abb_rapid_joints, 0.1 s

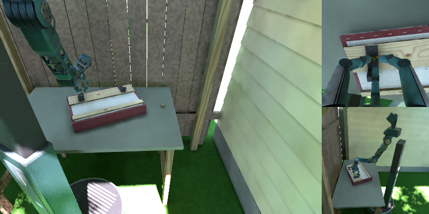R joints -30 19 75 39 -86 101, 408 271 130, 0 0 -100, 33 -95 0, 27, tips 0 -22 152, 19 11 152, -19 11 152. Torso joints 837. Base. Camera -319 -678 819, 73 35 -59, 46 -89 5
MoveAbsJ [-30.3,18.7,74.9,39.0,-85.6,101.0], vmax, fine, tool0;
g_MoveTo 27.2;
Set_thumb [0.0,-21.6,152.5];
Set_index [18.8,10.9,152.4];
Set_middle [-19.4,11.2,152.4];
Set_torso [837.2];
Set_base [0.0,0.0,0.0];

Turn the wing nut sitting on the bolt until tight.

MoveAbsJ [-31.0,25.9,63.4,38.8,-98.6,78.2], vmax, fine, tool0;
g_MoveTo 27.6;
Set_thumb [0.0,-21.7,152.4];
Set_index [18.8,11.0,152.0];
Set_middle [-19.2,11.3,152.6];
